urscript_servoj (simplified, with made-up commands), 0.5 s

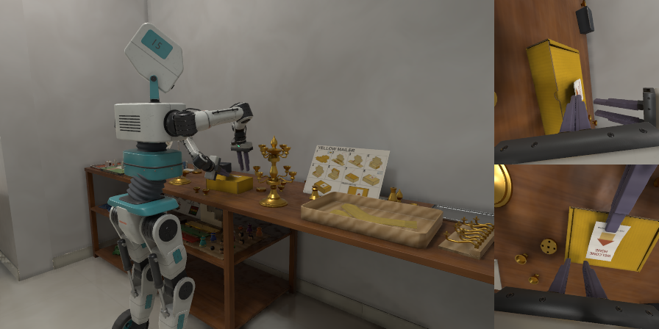R joints 99 13 -116 66 98 -63 48, 621 -85 128, 24 2 -97, -8 100 0, 30. L joints 81 -6 -123 97 21 -98 37, 516 -32 102, 90 11 -42, 42 3 91, 0. Torso joints 398. Base. Camera -832 -1287 483, 76 62 -17, 63 -78 0
right: servoj([1.7316, 0.2248, -2.0176, 1.1554, 1.7050, -1.0990, 0.8323])
right: rq_move(194)
left: servoj([1.4167, -0.1103, -2.1405, 1.6879, 0.3584, -1.7103, 0.6507])
left: rq_move(254)
set_torso([0.398])
set_base([0.000, 0.000, 0.0000])

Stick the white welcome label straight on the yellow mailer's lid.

right: servoj([1.6307, 0.0214, -2.0024, 0.9292, 1.6975, -1.0940, 0.8336])
left: servoj([1.4039, -0.1132, -2.1496, 1.6805, 0.3514, -1.7094, 0.6580])
left: rq_move(253)
set_base([0.000, 0.000, -0.0003])
